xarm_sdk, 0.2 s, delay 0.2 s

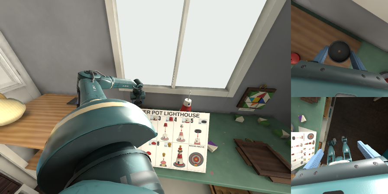R 403 -105 442, 0 0 -100, 0 -100 0, 110. L 289 718 119, 10 33 -94, 95 -31 0, 67. Base. Head 65 31. Camera 67 82 582, 36 78 -52, 91 -42 0
right.set_servo_cartesian([403.0, -104.8, 442.1, 180.0, 0.0, 0.0])
right.set_gripper_position(850)
left.set_servo_cartesian([288.7, 717.7, 118.8, -179.8, -20.0, 72.0])
left.set_gripper_position(518)
base.move(0.0, 0.0, 0.0)
head.move(65.3, 31.3)

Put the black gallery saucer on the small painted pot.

right.set_servo_cartesian([403.0, -104.9, 442.0, 180.0, 0.0, 0.0])
left.set_servo_cartesian([341.7, 654.2, 186.5, -180.0, -19.7, 54.7])
left.set_gripper_position(482)
base.move(0.1, -0.1, 0.0)
